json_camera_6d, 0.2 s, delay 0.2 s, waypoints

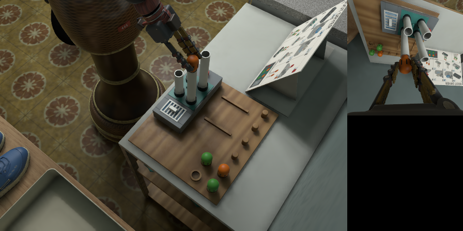R 52 -172 956, 55 56 62, 37 -83 42, 37. Camera 1067, -3 -47 -88
{"arm": {"position": [0.052, -0.172, 0.956], "rotation": [-0.750, 0.001, 0.661, 0.372, -0.826, 0.423], "gripper": 0.037}}

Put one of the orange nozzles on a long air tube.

{"arm": {"position": [0.052, -0.167, 0.967], "rotation": [-0.744, 0.008, 0.668, 0.370, -0.828, 0.422], "gripper": 0.028}}
